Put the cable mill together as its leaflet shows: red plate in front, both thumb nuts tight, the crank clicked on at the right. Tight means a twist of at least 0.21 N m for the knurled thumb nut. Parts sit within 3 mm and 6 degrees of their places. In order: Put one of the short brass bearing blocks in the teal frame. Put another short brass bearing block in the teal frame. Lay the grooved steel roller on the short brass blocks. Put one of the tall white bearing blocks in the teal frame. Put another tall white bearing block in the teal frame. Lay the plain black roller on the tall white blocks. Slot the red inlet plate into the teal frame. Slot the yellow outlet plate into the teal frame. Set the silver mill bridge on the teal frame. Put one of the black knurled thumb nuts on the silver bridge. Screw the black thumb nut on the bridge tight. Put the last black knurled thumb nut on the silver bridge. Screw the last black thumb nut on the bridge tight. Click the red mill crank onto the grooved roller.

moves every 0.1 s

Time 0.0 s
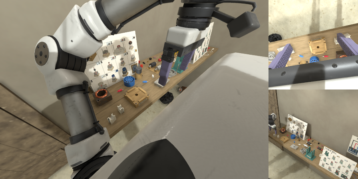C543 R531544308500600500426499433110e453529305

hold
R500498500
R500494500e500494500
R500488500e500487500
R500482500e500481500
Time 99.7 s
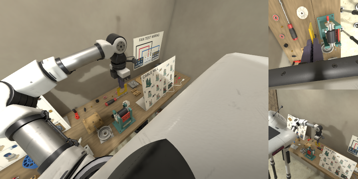C543 R481590341499600500568501426003e416548281

R487513460498500499500
R491519470
R495523484
R499522494
R500514499
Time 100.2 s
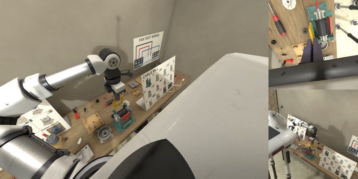C543 R477599327500600499568499426003e409554271

hold
hold
hold
R501500500
R501500499501500501500
R501502499
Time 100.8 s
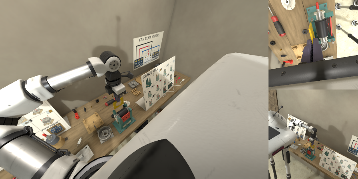C543 R477601327500600499568500426003e409554271

R501503500
R500505500
R500505500
R500505500
R500505500
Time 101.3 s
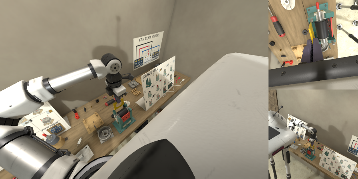C543 R477603327499600500568500426003e409555271

R500505500
R500505500
R500505500
R500505500
R500504500
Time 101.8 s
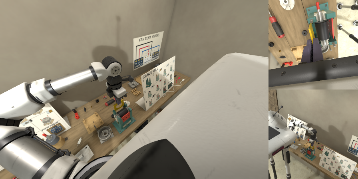C543 R477606327499600499568500426003e409556271

hold
hold
hold
R500509499
R500517499
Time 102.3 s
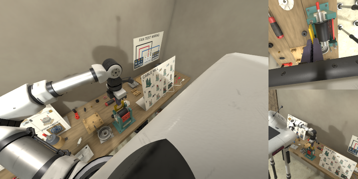C543 R477609327499600499568500426003e408557271

R500520500
R500518500
R500516500
R500513500
R500510500
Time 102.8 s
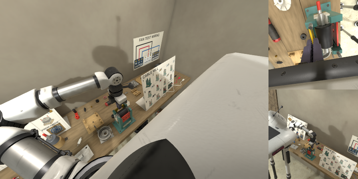C543 R477618327499600499568500426003e408561272

R500507500500500500510e498508501
R500504500500500500506e498506500
hold
hold
hold
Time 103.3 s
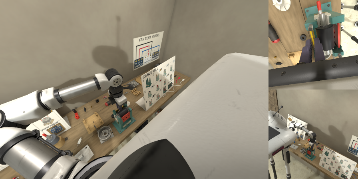C543 R477619327499600500568500426008e407563272

hold
hold
hold
R500485499
R499471498500500499524
